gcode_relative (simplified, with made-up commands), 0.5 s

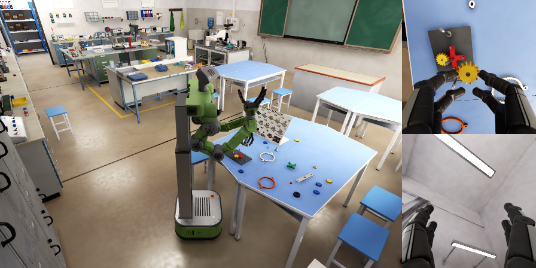R 325 -240 763, -9 -9 99, -99 -8 -9, 126, tips 18 -74 147, 18 74 147, -18 74 147, -18 -74 147. L 429 122 144, -1 0 -100, 85 52 0, 37, tips 18 25 147, 18 -29 147, -18 -15 144, -18 15 144. Base. Camera 9 -1520 1233, 1 86 -51, 100 -1 0

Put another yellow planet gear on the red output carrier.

T1 G91 G1 X0.4 Y-0.5 Z-0.2
T2 G91 G1 X-22.7 Y-39.6 Z-48.4 A0.3 B0.2 C6.0 S22.9
